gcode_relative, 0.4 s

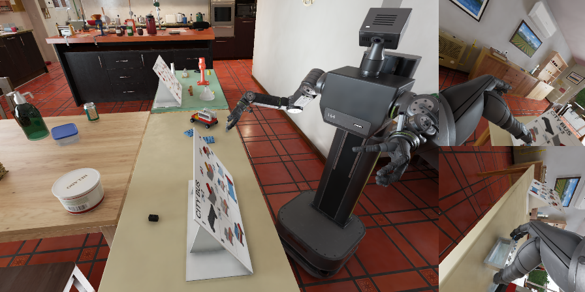R 312 -557 798, 55 -44 -70, 63 78 0, 74, tips 13 -4 104, 20 83 105, 5 83 105, -9 33 56, -18 33 50. L 515 232 1096, 81 -55 -23, -56 -83 1, 81, tips 13 10 103, 18 -89 104, 3 -89 105, -11 -90 102, -24 -88 86. Base. Camera 1058 364 1425, -49 -67 -55, -80 60 -1

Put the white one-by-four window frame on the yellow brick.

T1 G91 G1 X2.9 Y-1.9 Z-3.2 A0.0 B0.0 C0.0 S74.1
